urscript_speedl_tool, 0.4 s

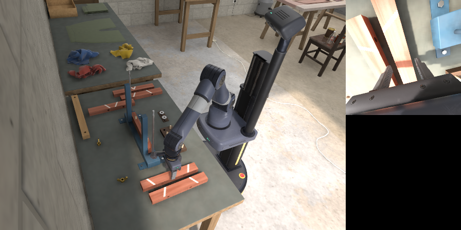R 54 971 671, 0 100 1, -43 -1 90, 59. Base. Camera 1789, 5 67 75, 100 -7 0

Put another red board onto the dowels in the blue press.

speedl(in_tool([-0.001, -0.001, 0.010, 0.00, 0.00, 0.00]), a=5)
rq_move(118)
set_base([0.000, 0.000, 0.000])
